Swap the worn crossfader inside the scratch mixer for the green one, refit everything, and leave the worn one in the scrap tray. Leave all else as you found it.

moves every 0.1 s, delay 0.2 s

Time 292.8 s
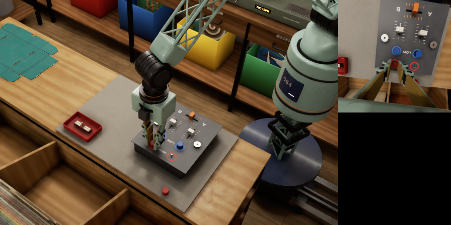C549 R495762449500600500582500443031e568598498

hold
hold
R500495500
R501483498
R504475489500500500504
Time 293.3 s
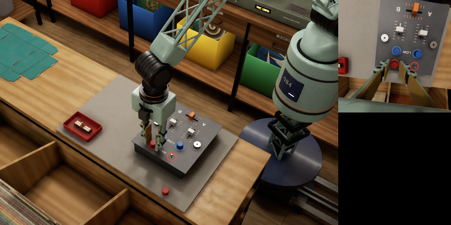C549 R495760449500600500582500443036e568598498

R509479472
R513489457
R516497450
R516501449
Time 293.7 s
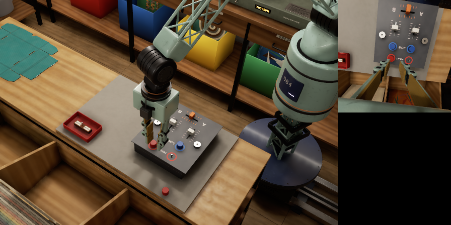C549 R498753438500600500582500443040e573595494

R515506450
R514515455
R511528463
R508536474
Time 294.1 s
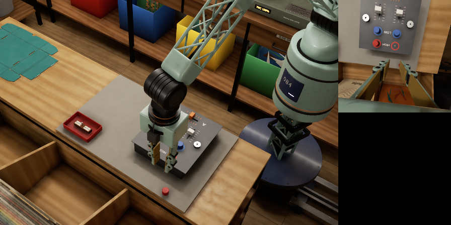C549 R504755417500600501582501443040e576603481

R504535487
R502525496
R500512500
hold
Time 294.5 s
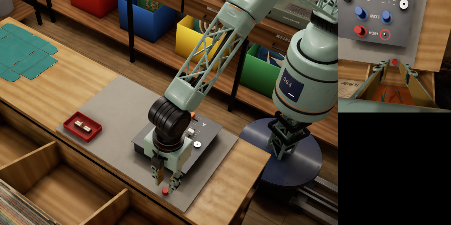C549 R506769410500600501582500443040e574612473

R500499501
hold
R500504500
R500510500
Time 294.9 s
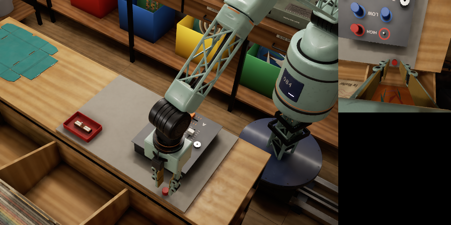C549 R506770410500600500582500443040e574612474

R499516501
R499517501
R500513500
hold
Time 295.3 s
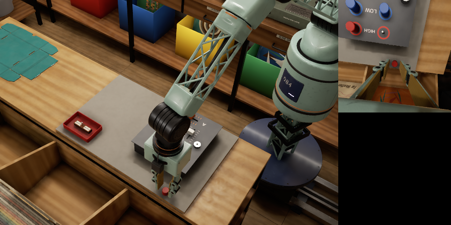C549 R506775410500600500582500443040e572615473

hold
R500499500
R500500500500500500460
hold
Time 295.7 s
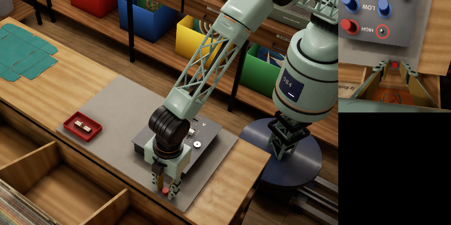C549 R506777410500600500582500443040e572616472

hold
hold
hold
hold
hold
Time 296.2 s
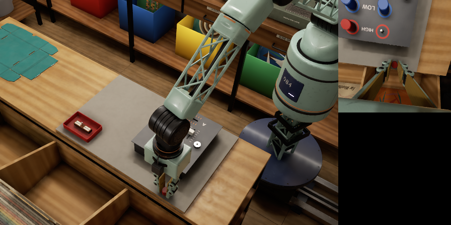C549 R506777410500600500582500443023e572616472

hold
R500496500
R500484500
R500470502
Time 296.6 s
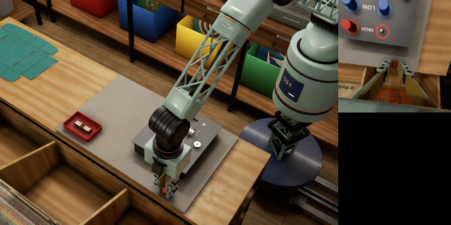C549 R506775410500600500582500443023e572615472

R501459508
R503459517
R506469532
R507482542
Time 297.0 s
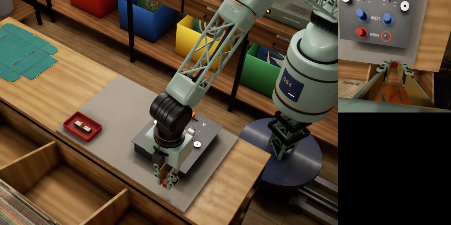C549 R507761414499600499582500443023e576605478

R507492548
R507499544
R505505533
R503507519
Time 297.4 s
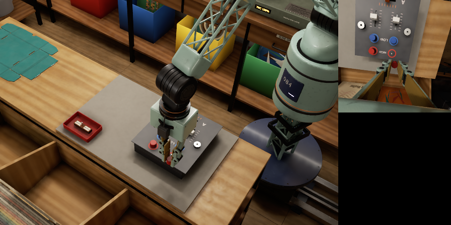C549 R510756432499600498582500443023e579593490

R501504508
R500502502
hold
hold
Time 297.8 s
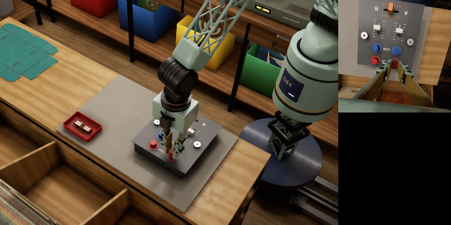C549 R511758438500600500582500443023e578592492

hold
hold
R500504501
R500508501
R500507500
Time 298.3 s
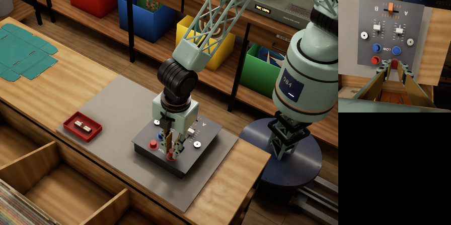C549 R511759438500600500582500443023e578593492

hold
hold
hold
R500505500
